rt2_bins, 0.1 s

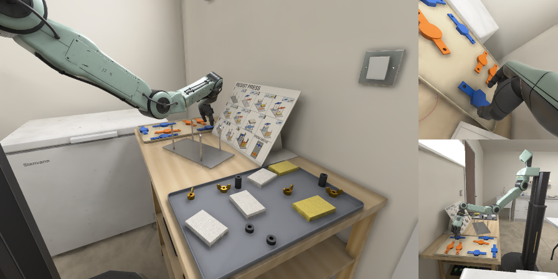R 699 400 50, 21 1 -98, -5 100 0, 38, tips 20 17 149, 19 96 150, 8 52 90, -13 48 80. Base. Camera 247 -593 373, 39 84 -37, 90 -42 -2

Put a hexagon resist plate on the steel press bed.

0 128 128 124 128 128 128 169 128 128 128 128 128 128 128 128 128 128 128 128 128 128 128
